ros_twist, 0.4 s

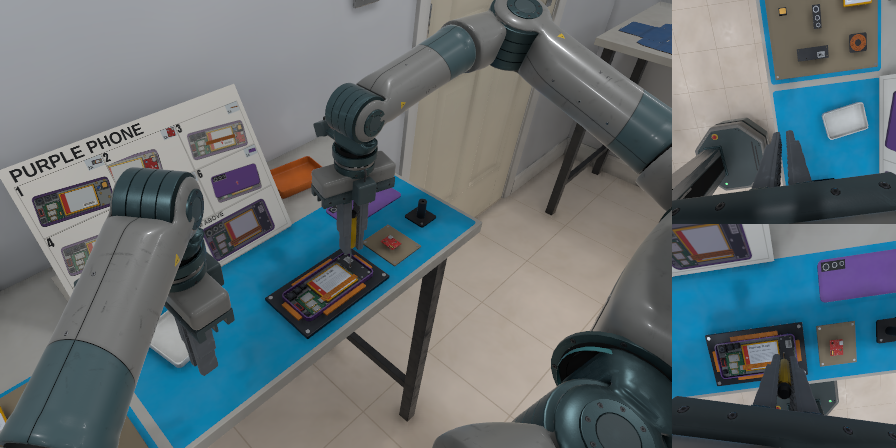R 528 56 929, 1 0 -100, -30 -95 0, 14. L 476 391 976, 0 0 -100, 100 0 0, 9. Base. Camera 83 537 1545, 53 -53 -66, -70 -71 0

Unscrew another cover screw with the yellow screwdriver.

right_twist: {linear: {x: 0.000, y: -0.003, z: 0.000}, angular: {x: 0.00, y: 0.00, z: 2.04}}
right_gripper: {position: 0.000}
left_twist: {linear: {x: 0.000, y: 0.000, z: 0.000}, angular: {x: 0.00, y: 0.00, z: 0.00}}
left_gripper: {position: 0.010}
cmd_vel: {linear: {x: 0.000, y: 0.000}, angular: {z: 0.000}}
